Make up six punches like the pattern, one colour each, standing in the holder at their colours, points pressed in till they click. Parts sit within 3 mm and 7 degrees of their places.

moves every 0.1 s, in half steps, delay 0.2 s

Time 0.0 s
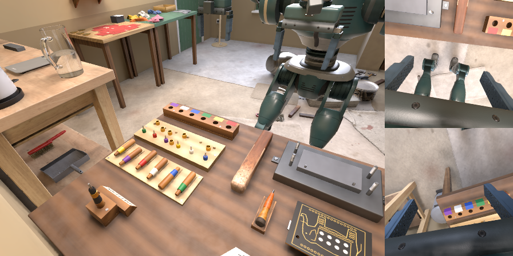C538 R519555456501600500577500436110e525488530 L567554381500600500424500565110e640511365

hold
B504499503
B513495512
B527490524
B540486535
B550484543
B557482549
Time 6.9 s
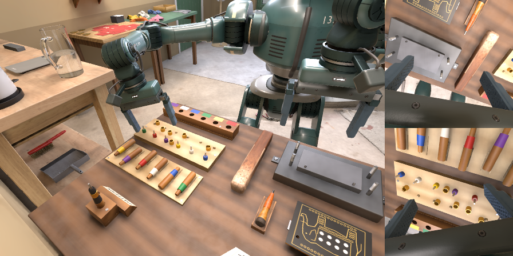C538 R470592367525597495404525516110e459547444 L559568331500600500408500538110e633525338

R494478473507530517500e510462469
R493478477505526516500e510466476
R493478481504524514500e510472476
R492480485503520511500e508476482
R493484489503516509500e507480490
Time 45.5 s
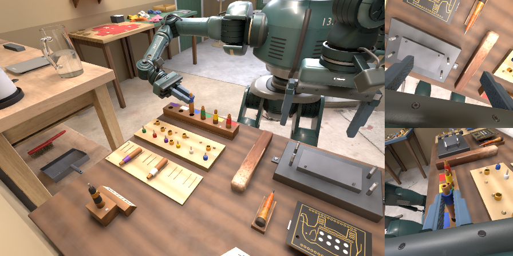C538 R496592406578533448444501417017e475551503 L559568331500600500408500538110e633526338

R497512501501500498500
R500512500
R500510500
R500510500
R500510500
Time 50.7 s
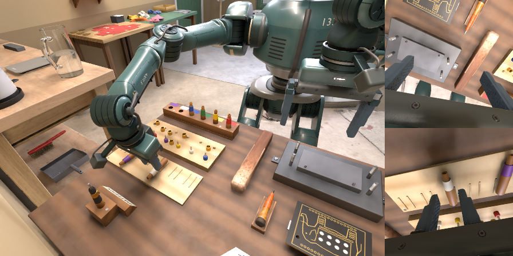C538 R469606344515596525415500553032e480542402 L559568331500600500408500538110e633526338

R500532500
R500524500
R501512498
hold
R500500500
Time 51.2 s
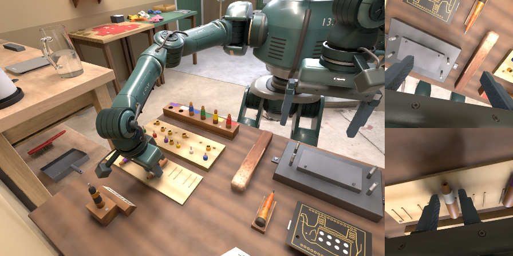C538 R469614344515596525415500553032e480546402 L559568331500600500408500538110e633526338

R500500500499500502469
hold
hold
hold
hold
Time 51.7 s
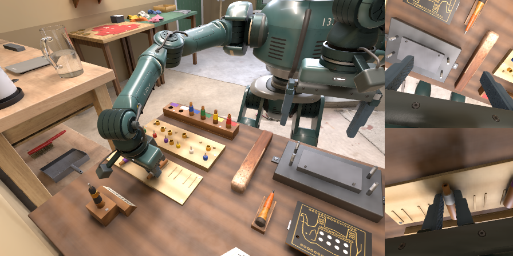C538 R469614344514596525415499553018e480546402 L559568331500600500408500538110e633526338

hold
R500484500
R499468502498500499500
R502450515487492496500
R506442529475482494500e439448586
R508440542463474490500
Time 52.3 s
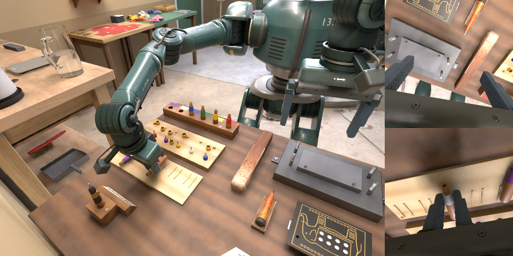C538 R469610344514596523415500552017e479545403 L559568331500600500408500538110e633526338

R513446550456466488500
R516450557449462488500
R517454560447462488500
R518460562447462488500
R519468567447462488500
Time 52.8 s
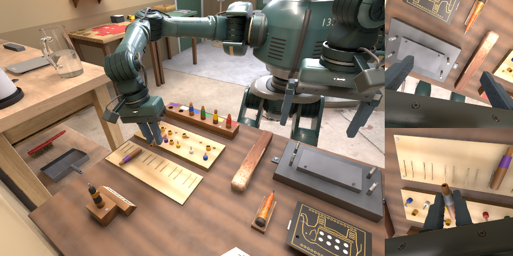C538 R471595357521597490405523522017e463536434 L559568331500600500408500538110e633526338

R518476569447462488500
R519484573449462488500
R518492575449462488500
R519498579447460488500
R518500581447460488500
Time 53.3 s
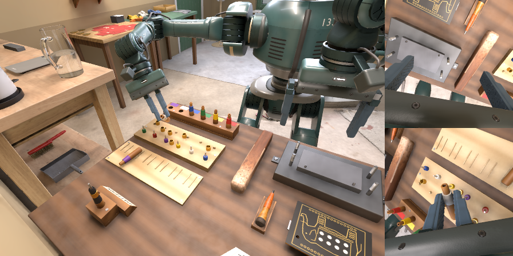C538 R477588375541580457409532475017e460545471 L559568331500600500408500538110e633526338

R518502583447460490500
R518502583447462490500e543530570
R519502586447460490500
R520506584449462490500
R521514580455466490500
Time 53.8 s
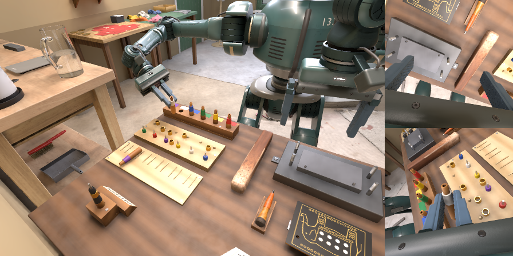C538 R481588397566549443428519433017e471552496 L559568331500600500408500538110e633526338

R519520560469476492500
R514526536
R508522515
hold
hold
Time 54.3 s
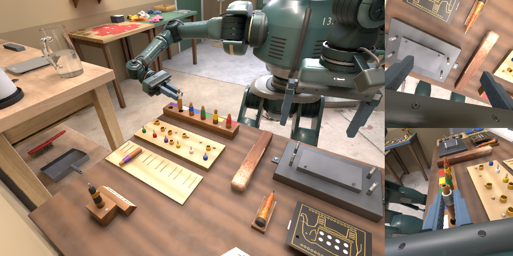C538 R486592412580529447444502417017e477557505 L559568331500600500408500538110e633525338

hold
R500502500
R498506499
R497510501
R498510499
R500510500
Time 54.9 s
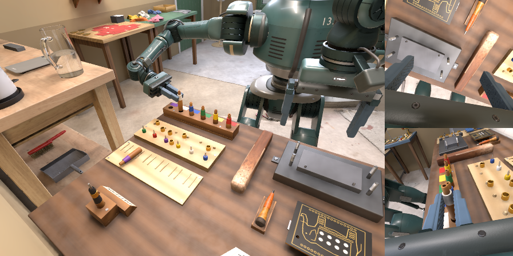C538 R486594413580529447445502417017e477557505 L559568331500600500408500538110e633525338

R500510500
R500510500
R500510500
R500512500
R500512500
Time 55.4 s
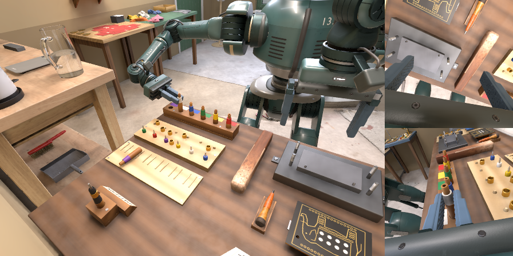C538 R485597413580529447445502417017e477557504 L559568331500600500408500538110e633525338

R500510500
R500510500
R500510500
R500510500e500504500
R500510500
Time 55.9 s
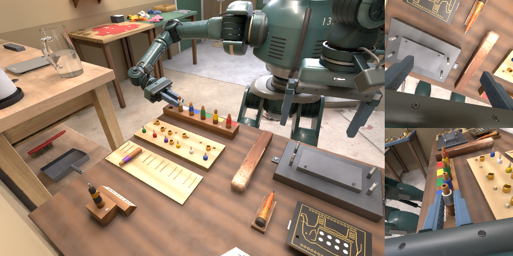C538 R485599413580529447444502417017e476556503 L559568331500600500408500538110e633525338

R500510500
R500510500
hold
hold
R500502500499500502515
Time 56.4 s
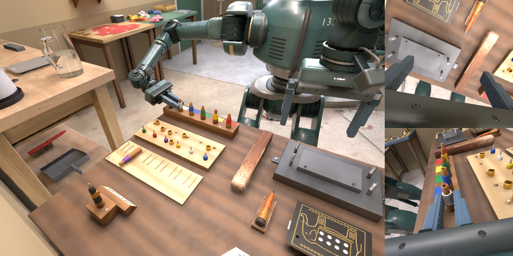C538 R486602413580529447445502417017e475557502 L559568331500600500408500538110e633526338

hold
R500500500
hold
hold
R492494506
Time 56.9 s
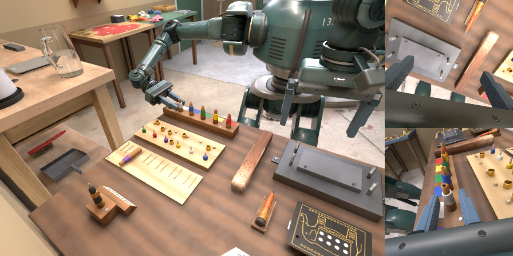C538 R485602413580529447445501417032e476557502 L559568331500600500408500538110e633526338

R482486511
R464476501510506501500
R445470481522516503500
R437468453536526505500
R437474426546534508500
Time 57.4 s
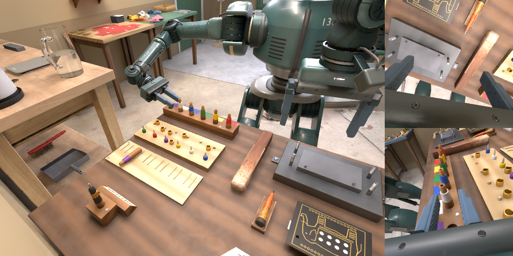C538 R480598413578533446442505419032e476556503 L559568331500600500408500538110e633526338

R442480412550538507500
R444486413552540508500
R449494421554540509500
R454500425554542509500
R461508431553542510500
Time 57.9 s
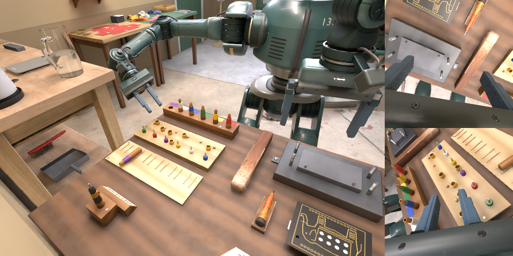C538 R464593394557562445419529449032e468550492 L559568331500600500408500538110e633526338

R465514439551540510500
R469518444552540508500
R471520445554542509500e483474394
R474524448553540510500e490472386
R476526450553540510500e500470379
